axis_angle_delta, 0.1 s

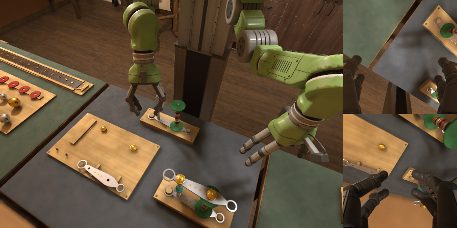R 442 13 1077, 35 19 -92, -48 88 0, 39, tips 18 -27 147, 18 28 146, -18 28 146, -18 -28 146. L 422 395 1081, 0 0 -100, 59 -81 0, 126, tips 18 74 147, 18 -74 147, -18 -74 147, -18 74 147. Base. Camera 768 258 1540, -57 -28 -77, -45 89 1

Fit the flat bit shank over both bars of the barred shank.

right position: 4.4 -2.7 -0.9; rotation: -0.23 0.30 0.93 11.5; gripper: 3.7; thumb: 0.0 0.0 0.0; index: 0.0 -0.1 0.0; middle: 0.0 -0.2 0.0; ring: 0.0 0.2 0.0
left position: 0.0 0.0 0.0; rotation: 0.48 0.88 -0.01 0.1
base: 0.0 0.0 0.0
